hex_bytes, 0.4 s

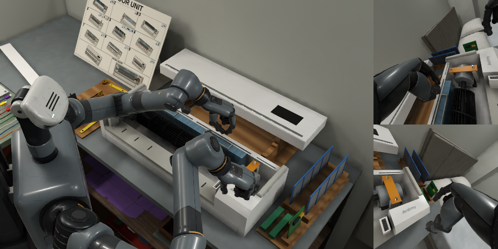R 151 956 708, 0 100 4, 99 1 -17, 38, tips 16 9 123, 27 83 125, 6 44 74, -13 40 66. L 129 950 956, 17 98 -10, -98 18 8, 0, tips 17 -40 119, 24 -53 120, 6 -44 71, -13 -40 63. Base. Camera 1165, 0 69 72, 100 0 0

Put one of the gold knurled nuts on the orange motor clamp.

8008008008008008009A6800800800800800800800800800800800800800800800800800800C377FD80C7F9800800800800800800800800800800800800
